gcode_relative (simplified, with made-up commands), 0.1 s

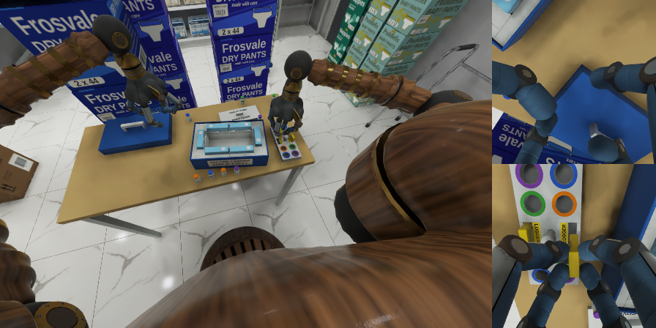R 515 -356 107, 0 0 -100, 80 59 0, 19, tips 0 -20 179, 19 0 179, 1 19 179, -19 0 179. L 688 114 190, 0 0 -100, -96 28 0, 60, tips 0 37 175, 34 0 132, 0 -42 179, -34 0 132. Base. Camera 98 -26 673, 47 -18 -86, -36 -93 0

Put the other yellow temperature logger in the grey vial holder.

T1 G91 G1 X0.4 Y0.1 Z-8.7 A0.0 B0.0 C0.0 S3.7
T2 G91 G1 X0.5 Y0.2 Z-0.4
